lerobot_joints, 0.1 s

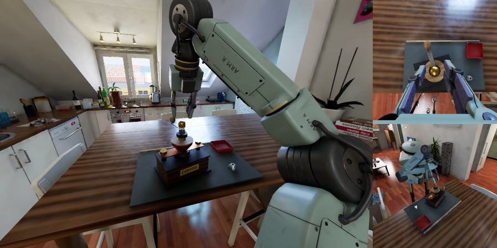R joints 39 124 -44 84 -71 112 37, 653 130 255, 40 20 -89, 46 -89 1, 41. Torso joints 600. Base. Head 13 19. Camera 247 21 353, 92 21 -32, 22 -97 0
{"j1.pos": 38.7, "j2.pos": 123.7, "j3.pos": -43.6, "j4.pos": 83.7, "j5.pos": -71.2, "j6.pos": 111.6, "j7.pos": 36.9, "grip.pos": 34, "t1.pos": 600.3, "forward.pos": 0.0, "left.pos": 0.0, "turn_left.pos": 0.0, "pan.pos": 12.9, "tilt.pos": 19.0}

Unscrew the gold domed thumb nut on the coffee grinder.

{"j1.pos": 38.9, "j2.pos": 123.5, "j3.pos": -43.7, "j4.pos": 84.3, "j5.pos": -71.3, "j6.pos": 111.2, "j7.pos": 37.2, "grip.pos": 34, "t1.pos": 600.3, "forward.pos": -0.1, "left.pos": 0.0, "turn_left.pos": 0.0, "pan.pos": 12.9, "tilt.pos": 19.0}
